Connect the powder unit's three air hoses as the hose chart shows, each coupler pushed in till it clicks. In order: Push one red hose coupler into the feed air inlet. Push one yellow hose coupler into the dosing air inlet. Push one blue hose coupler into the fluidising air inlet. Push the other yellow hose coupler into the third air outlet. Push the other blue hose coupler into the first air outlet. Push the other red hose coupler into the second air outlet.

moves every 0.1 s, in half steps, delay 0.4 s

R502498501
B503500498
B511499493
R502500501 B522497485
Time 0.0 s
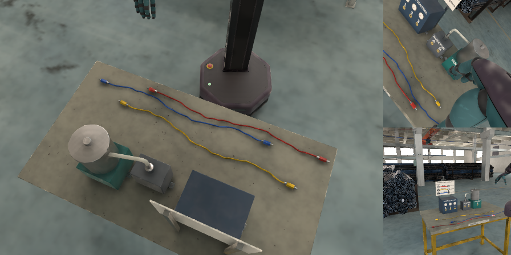C565 R462693457500600500496500400096t515488623i521606624m504606625r487607622l472604602e528603525

B533496478
B542495472
B550494466
B557492462
B562492458
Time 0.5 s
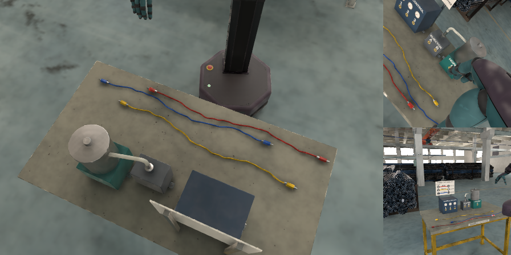C565 R459693455500600500493500400096t515488623i521606624m504606625r487607622l472604602e527604522

B564491456
B565491456
B564491457
B561492459
B556492462
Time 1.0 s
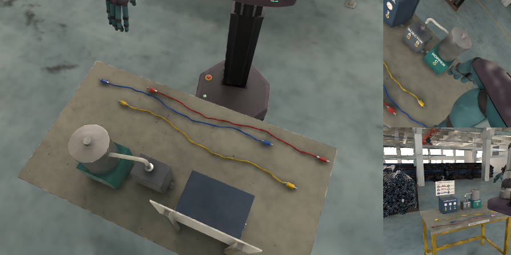C565 R440693442500600500479500402096t515488623i521606624m504606625r487607622l472604602e518604501

B550494466
B542495472
B532496478
B521497485
B510499493
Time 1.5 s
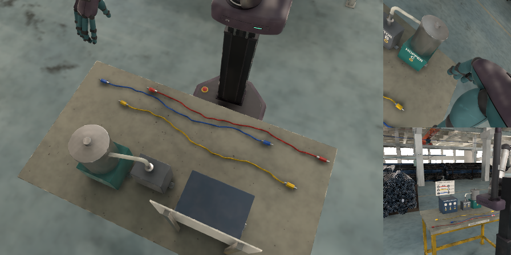C565 R419693431500600500466500406096t515488623i521606624m504606625r487607622l472604602e503604477

hold
hold
hold
hold
hold
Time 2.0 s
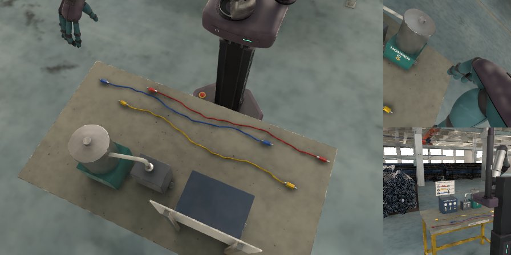C565 R408693427500600500459500409096t515488623i521606624m504606625r487607622l472604602e495603467

hold
hold
hold
Rm500497500
Ri498500500m500480498r500487501l500497502
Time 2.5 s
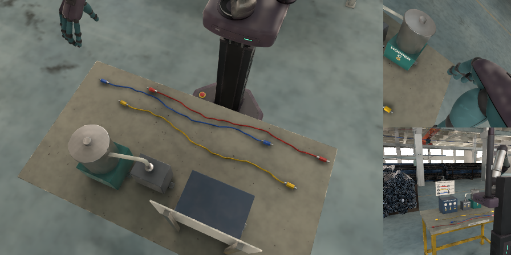C565 R408693427500600500459500409096t515488623i521606624m504606625r487607622l472604602e495604467

Ri496500500m501453483r500460494l502476507
Ri495500500m502445459r502440468l506444494
Rm502463455r503451451l507440465
Ri498500500m501486469r503478455l504465454
Rl501493468
Rl500501487
Rt500502501i500498501m500500499r500500497l501501495
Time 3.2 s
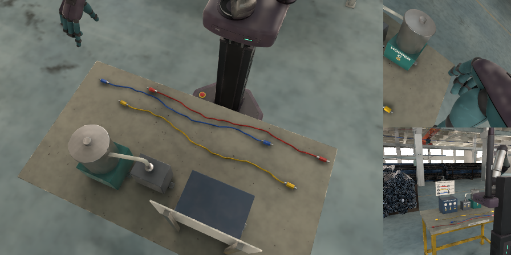C565 R408693427500600500459500409078t515488623i517606624m505557606r487562612l474574609e495604466

R506512501500510500500t500512501i500489501
R513528501499526497500i500488501
R521552503498544495500t500513501i500488498
R530570502497562492500i500488488
R533584504495572491500t500503497i501486483
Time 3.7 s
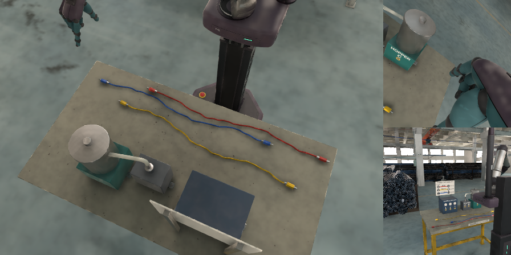C565 R408693427500600500459500409071t515488623i515605624m506543575r490540567l479539561e495604466

R535590505495578491500t500506492i501490486
R537592506495580491500t500511485i501490494
R537594506493580492500t501510485i501490499
R537594506492580494500t501510489i501495499
R539594506492580494500t501509495i500496499
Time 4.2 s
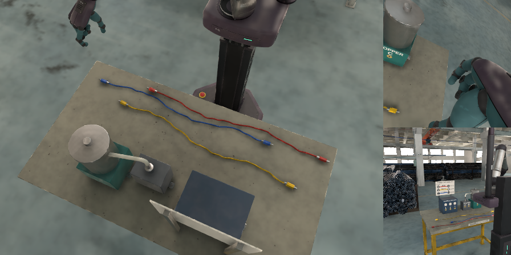C565 R411702427503600498438501421045t515504625i516583618m506543575r490540566l479539560e497602464

R539594506492582494500t501510498i500497500
R539596506491582496500t500503500
R538594508492582499500i500499500
R539594506491580500500t500501500
R537592506491580500500t500500499i500499500
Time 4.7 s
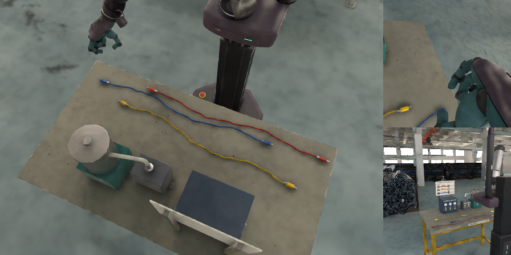C565 R419722427506599489404503471021t517520607i517569607m506543575r490540566l479539560e496603460

R538594504490580502500t500504498i501494498m500500498r500500499l500500498
R538594504490580502500t500501500i500499500m501500500r499500500l500500499
R538594504489580504500t501506499i501496498m500500499r500500499l500500499
R536594503491582505500t500501501i499503501m500500501r500500501l500500501e429590453
R536594503491582505500t500500501
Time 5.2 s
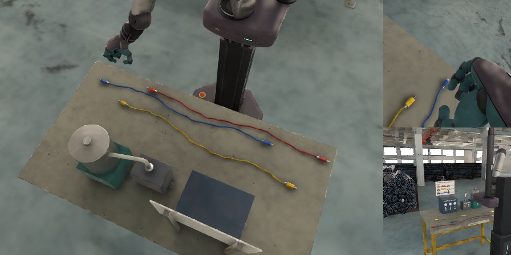C565 R426742428499598480404505527015t517525606i517567608m506543575r490540566l479539560e483612460

R537594501492582507500
R538594504492582507500i500501500
R539594502494580508500
R539594500494580508500
R546588501496580509500
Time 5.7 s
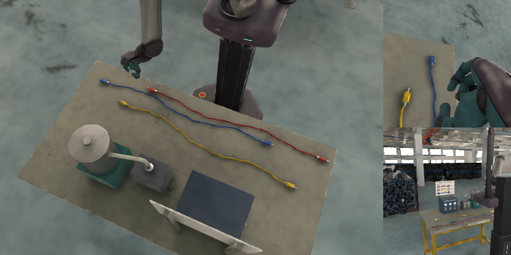C565 R431759428486596477429506570010t517529606i518565607m506543574r490540566l479539559e468628452

R552580501495582511500
R565570503498580510500
R573560504500580511500e485582476
R571546503500570509500e488570484
R562536504500558509500
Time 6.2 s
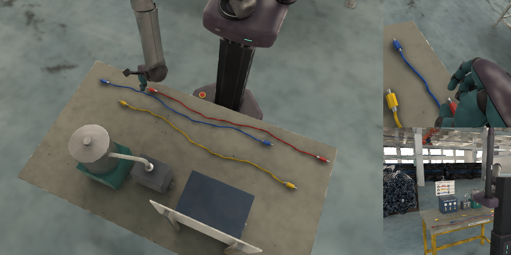C565 R439780428469594486483509598013t517528607i517567608m506543574r490540566l479539560e459649441

R542522504500540504500
R525512503
hold
hold
hold
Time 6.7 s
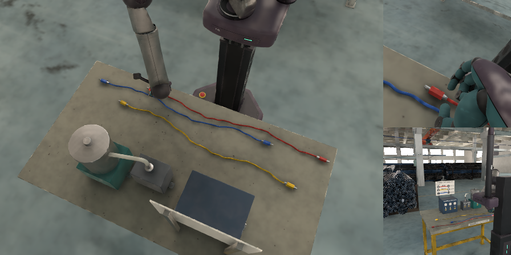C565 R451791429459591505534510594013t517528607i517567608m506543574r490540566l479539560e456664436

hold
hold
R503498503
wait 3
R491512509
R482524520499500502500
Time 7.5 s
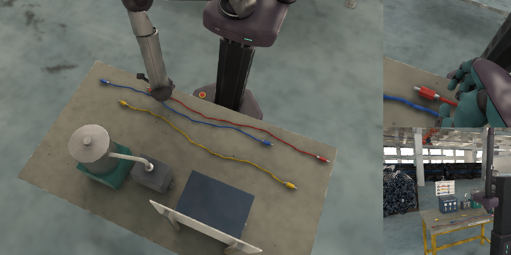C565 R454793429459591509542510590013t517528607i517567608m506543574r490540566l479539560e455666436

R474538528499502502500
R473544530
R479544523
R484542517
R489536510
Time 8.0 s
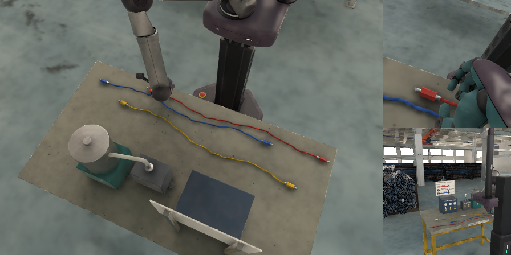C565 R453794431459591509542510590013t517528607i517567608m506543574r490540566l479539560e455667437

R493532506
R496522505
hold
Rt501505500i500497502
Ri500498503
